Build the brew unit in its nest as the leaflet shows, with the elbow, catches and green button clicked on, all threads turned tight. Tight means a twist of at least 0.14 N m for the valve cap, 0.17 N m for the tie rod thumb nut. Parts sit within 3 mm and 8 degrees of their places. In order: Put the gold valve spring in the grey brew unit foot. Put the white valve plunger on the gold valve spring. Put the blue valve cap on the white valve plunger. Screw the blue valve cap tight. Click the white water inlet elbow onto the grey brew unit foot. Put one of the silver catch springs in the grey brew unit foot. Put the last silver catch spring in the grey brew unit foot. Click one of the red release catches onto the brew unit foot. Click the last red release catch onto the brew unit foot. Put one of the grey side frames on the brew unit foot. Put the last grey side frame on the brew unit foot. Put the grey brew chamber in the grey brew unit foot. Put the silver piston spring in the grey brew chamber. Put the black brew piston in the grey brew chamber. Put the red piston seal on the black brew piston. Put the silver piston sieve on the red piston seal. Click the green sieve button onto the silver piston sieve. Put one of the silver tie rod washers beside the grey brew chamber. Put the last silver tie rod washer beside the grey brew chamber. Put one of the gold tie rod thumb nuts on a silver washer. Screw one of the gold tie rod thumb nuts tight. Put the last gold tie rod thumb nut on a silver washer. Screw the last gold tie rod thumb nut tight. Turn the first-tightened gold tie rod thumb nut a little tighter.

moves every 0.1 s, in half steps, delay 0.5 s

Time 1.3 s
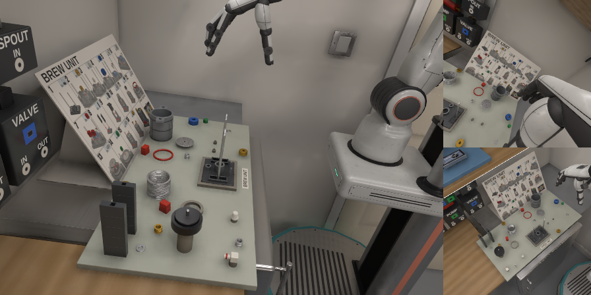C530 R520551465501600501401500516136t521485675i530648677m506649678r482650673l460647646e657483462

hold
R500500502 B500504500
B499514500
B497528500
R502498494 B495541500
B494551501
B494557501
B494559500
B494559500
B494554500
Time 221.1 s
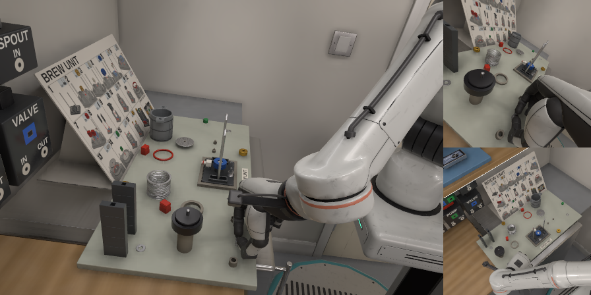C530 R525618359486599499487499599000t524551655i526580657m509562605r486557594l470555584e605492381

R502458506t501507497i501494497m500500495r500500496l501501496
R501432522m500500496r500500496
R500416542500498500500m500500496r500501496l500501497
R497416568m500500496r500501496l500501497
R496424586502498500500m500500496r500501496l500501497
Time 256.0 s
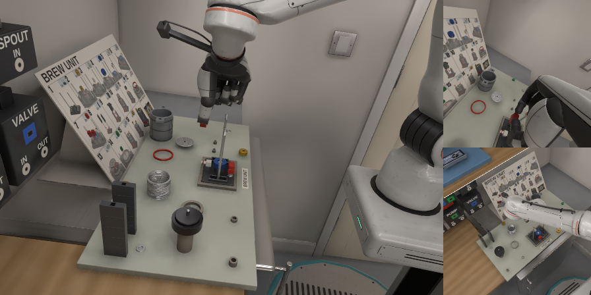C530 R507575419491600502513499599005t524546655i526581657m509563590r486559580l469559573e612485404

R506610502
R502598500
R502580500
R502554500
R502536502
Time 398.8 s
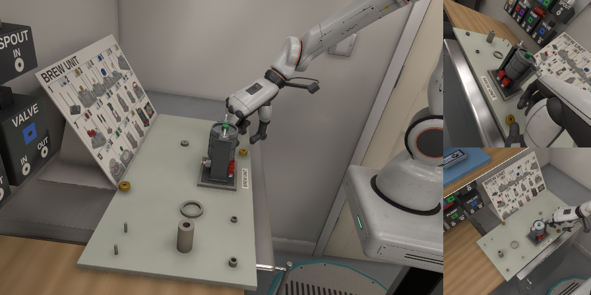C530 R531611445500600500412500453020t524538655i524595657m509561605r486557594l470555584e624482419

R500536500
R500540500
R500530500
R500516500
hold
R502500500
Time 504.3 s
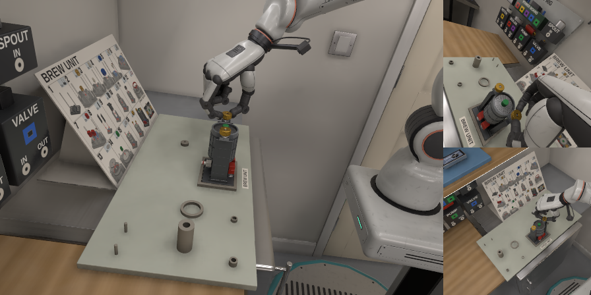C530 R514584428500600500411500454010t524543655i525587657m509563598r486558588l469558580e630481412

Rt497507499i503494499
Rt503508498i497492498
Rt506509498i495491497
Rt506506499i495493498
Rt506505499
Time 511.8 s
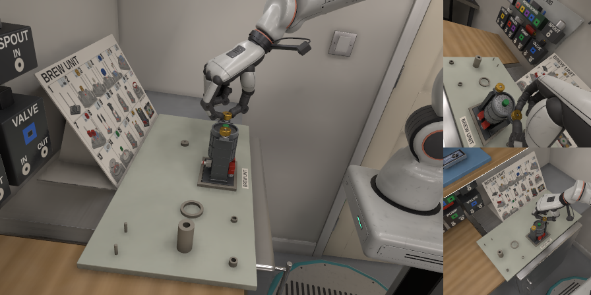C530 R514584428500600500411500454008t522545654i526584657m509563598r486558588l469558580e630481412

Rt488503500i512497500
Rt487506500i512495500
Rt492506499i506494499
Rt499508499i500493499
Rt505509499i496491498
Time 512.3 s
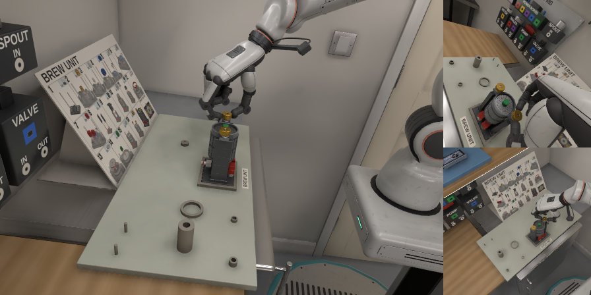C530 R514584428500600500411500454014t522541654i529589656m509563598r486558588l469558580e630481412

Rt506509498i495491497
Rt506505499i495494498
Rt506504498
Rt507504498i495495497
Rt509504498i495495497
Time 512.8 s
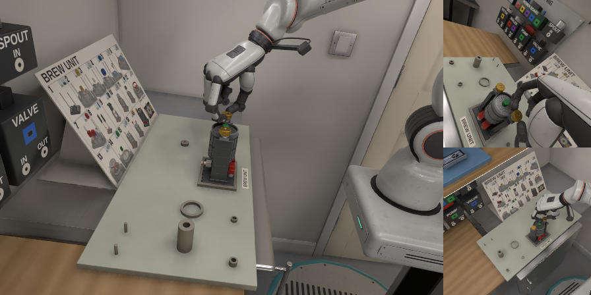C530 R514584428500600501411500454000t511550654i539580656m509563598r486558588l469558580e630481412

Rt510504497i495495496
Rt510505497i494495496
Rt510506497i495495496
Rt509507497i496494497
hold
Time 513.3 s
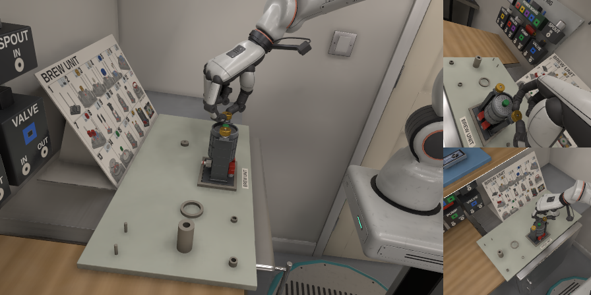C530 R514584428500600500411500454003t514548654i534582657m509563598r486558588l469558580e630481412

Rt502498500i498502500
Rt501496500i500505500
Rt499496500i501504500
Rt495498500i506502500
Rt489502500i510498500
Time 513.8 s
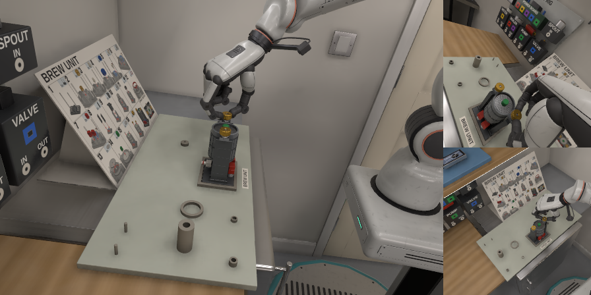C530 R514584428500600500411500454008t524545654i526584656m509563598r486558588l469558580e630481412

Rt487505500i513495500
Rt490506499i509494499
Rt497507499i503494499
Rt503508499i497492498
Rt506509498i495491497
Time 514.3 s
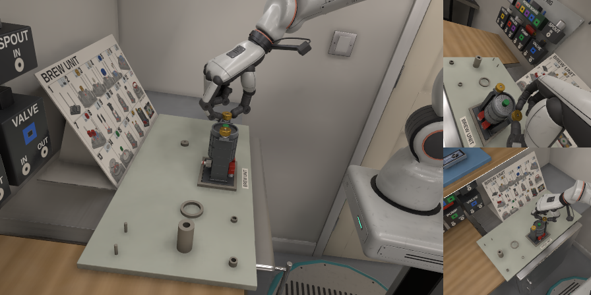C530 R514584428500600500411500454013t518541654i531588657m509563598r486558588l469558580e630481412

Rt506506499i495493498
Rt506505498
Rt507504498i495495497
Rt509504498i495495497
Rt509504498i494495497
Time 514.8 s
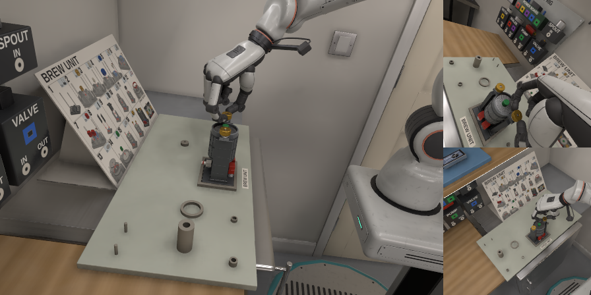C530 R514584428500600501411500454000t511550654i539580656m509563598r486558588l469558580e630481412

Rt510505497i494495496
Rt510506497i494495496
Rt509507497i495494496
R502500500t507507497
Rt503499500i498500500
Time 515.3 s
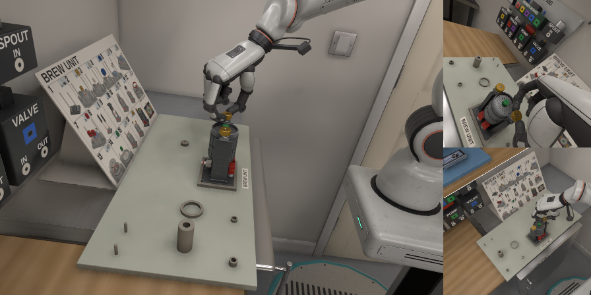C530 R514584428500600500411500454004t515547654i534582657m509563598r486558588l469558580e630481412

Rt502497500i500504500
Rt501496500
Rt497497499i504503499
Rt491500500i508500500
Rt487504500i512496500
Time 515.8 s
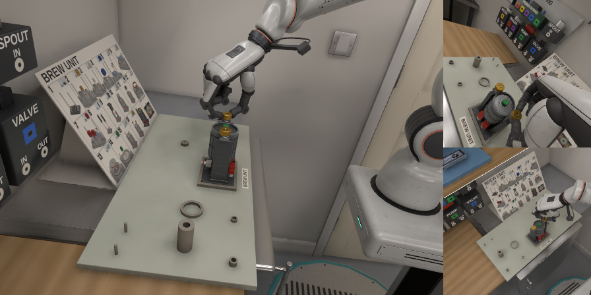C530 R514584428500600500411500454008t523545654i525585656m509563598r486558588l469558580e630481412

Rt488506500i512494500
Rt494506499i506494499
Rt501508499i499493499
Rt506509499i495492498
Rt507507499i495492498
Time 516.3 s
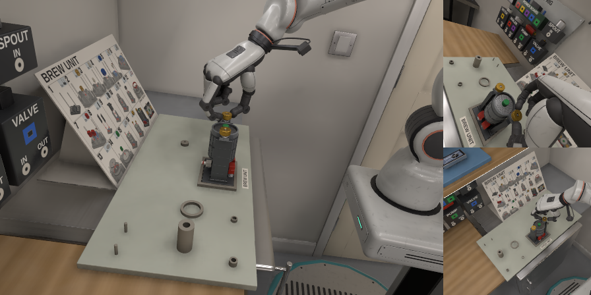C530 R514584428500600500411500454012t515542654i534588656m509563598r486558588l469558580e630481412

hold
Rt506505498i495494497
Rt507504497i494495496
Rt509504497i494495496
Rt510504497i494495496
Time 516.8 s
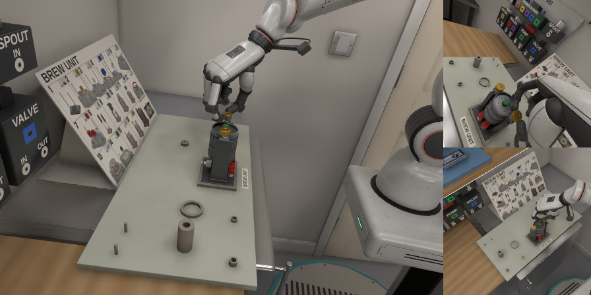C530 R514584428500600501411500454001t511550654i538581657m509563598r486558588l469558580e630481412

Rt510505498i495494497
Rt509506497i495494497
Rt507507497i496493497
Rt504500499i497500499
Rt502498500i499502500
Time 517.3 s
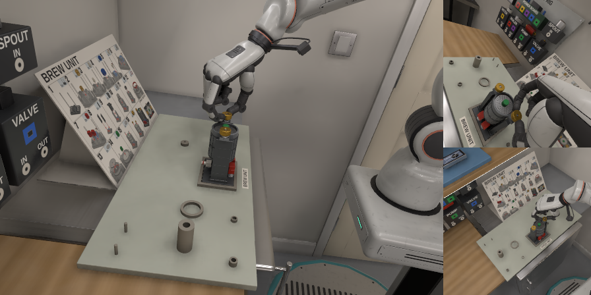C530 R514584428500600500411500454005t517547654i532583657m509563598r486558588l469558580e630481412

Rt501496500i500504500
Rt499497500i502503500
Rt493499500i506501500
Rt488502500i511498500
Rt487505500i513495500
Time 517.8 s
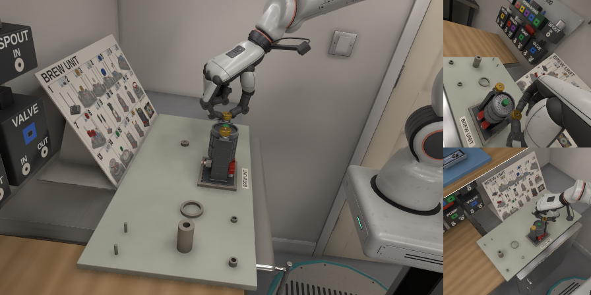C530 R514584428500600500411500454009t524544654i525586657m509563598r486558588l469558580e630481412

Rt491506499i508494499
Rt498507499i502493498
Rt504509499i496492498
Rt506509498i494491497
Rt506505499i495493498
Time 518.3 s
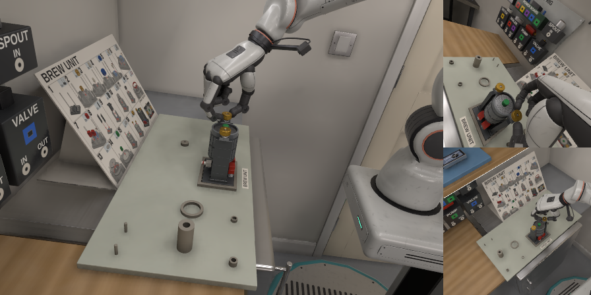C530 R514584428500600501411500454010t513544654i537586657m509563598r486558588l469558580e630481412

Rt507504498i496494497
Rt507504498i495495497
Rt508504497i495495496
Rt508505497i494495496
Rt509505497i495495496
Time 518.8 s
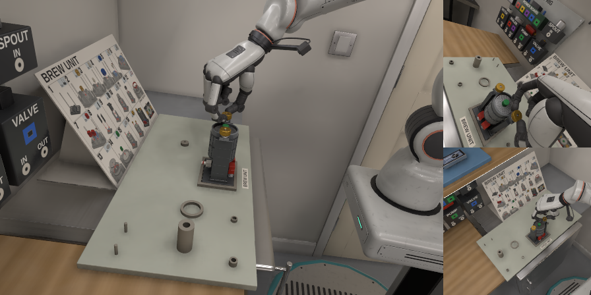C530 R514584428500600501411500454000t511551654i537581657m509563598r486558588l469558580e630481412

Rt509506498i495494497
Rt508506497i496494497
Ri497493497
Rt503499499i498501499
Rt501496500i499504500
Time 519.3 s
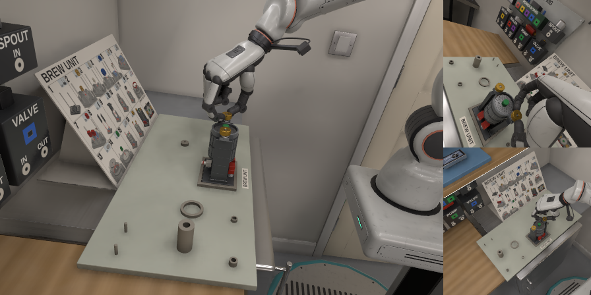C530 R514584428500600501411500454005t518547654i531584657m509563598r486558588l469558580e630481412

Rt500496500i500505500
Rt495497500i504503500
R502500500t490501500i509499500
Rt487504500i513495500
Rt489506500i511494500
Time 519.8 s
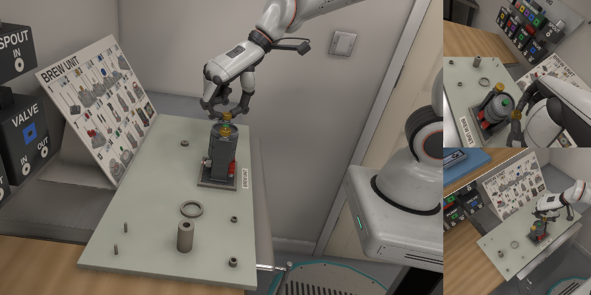C530 R514584428500600500411500454010t524544654i526586656m509563598r486558588l469558580e630481412

Rt495507500i504494499
Rt502508499i498493498
Rt506509498i495491497
Rt507506499i495493498
hold
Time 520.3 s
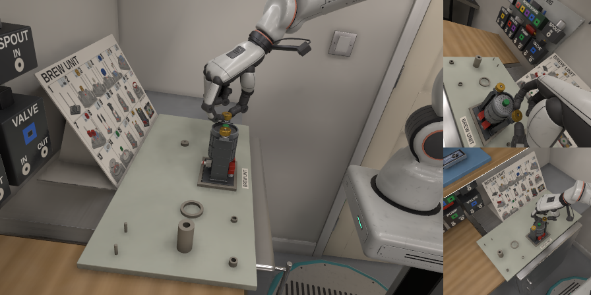C530 R514584428500600501411500454008t511545654i539585657m509563598r486558588l469558580e630481412

Rt507504498i496495497
Rt507504497i495495496
Rt508504497i494495496
Rt509504497i494495496
Rt509505497i494495497
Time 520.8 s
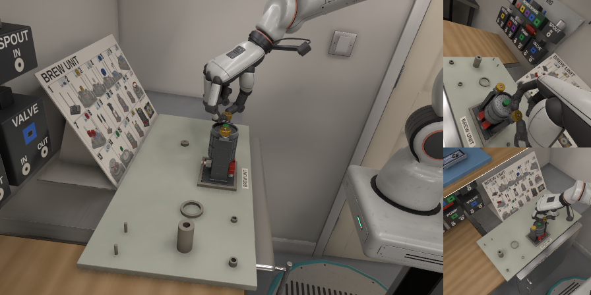C530 R514584428500600501411500454000t512550655i537581657m509563598r486558588l469558580e630481412

Rt509506497
Rt508507497i497494497
Rt504500500i498500500
Rt502497500i499503500
Rt501496500i500505500
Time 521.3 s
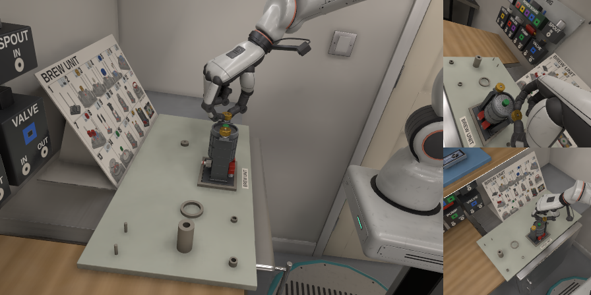C530 R514584428500600501411500454006t519546654i529584656m509563598r486558588l469558580e630481412

Rt498497499i503503499
Rt492499500i507501500
Rt487503500i511497500
Rt487506500i512495500
Rt492507499i507494499
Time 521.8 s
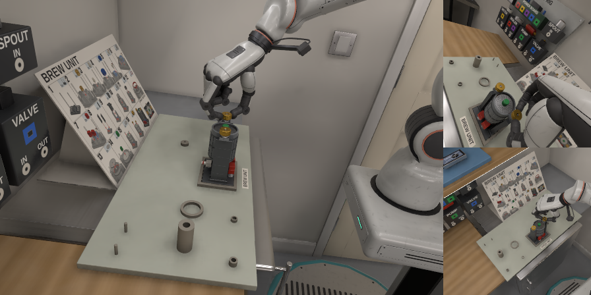C530 R514584428500600500411500454011t524543654i526587657m509563598r486558588l469558580e630481412

Rt500507499i501493499
Rt505509499i496491498
Rt506508499i495491498
Rt506505499i496494498
Rt506504498i495495497
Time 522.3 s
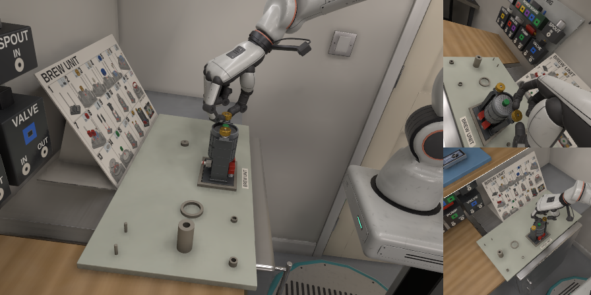C530 R514584428500600501411500454006t509547654i540584656m509563598r486558588l469558580e630481412

Rt507504498i495495497
Rt508504498i494496497
Rt509504497i494495496
Rt510505497i494495496
Rt509506497i495494496
